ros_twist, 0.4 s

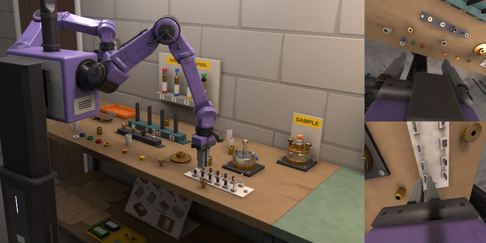R 272 -561 41, 0 0 -100, -99 15 0, 14. L 359 -4 307, 0 0 -100, 0 -100 0, 94. Base. Camera -957 -1215 646, 81 50 -30, 53 -85 2

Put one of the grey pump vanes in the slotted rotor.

right_twist: {linear: {x: -0.002, y: 0.001, z: 0.000}, angular: {x: 0.00, y: 0.00, z: 0.00}}
right_gripper: {position: 0.000}
left_twist: {linear: {x: 0.000, y: 0.000, z: 0.000}, angular: {x: 0.00, y: 0.00, z: 0.00}}
left_gripper: {position: 0.094}
cmd_vel: {linear: {x: 0.000, y: 0.000}, angular: {z: 0.000}}
